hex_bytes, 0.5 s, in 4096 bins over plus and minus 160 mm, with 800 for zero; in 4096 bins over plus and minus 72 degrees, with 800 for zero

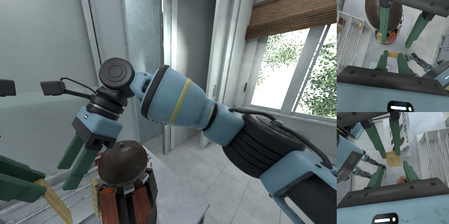R -190 181 163, -41 78 -47, -75 0 66, 55. L -222 175 131, 31 89 34, 74 0 -67, 27. Base. Camera 593, 0 34 94, 100 0 0

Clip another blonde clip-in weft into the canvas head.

8068088478008008007FE800800800800800800DD97F8806805
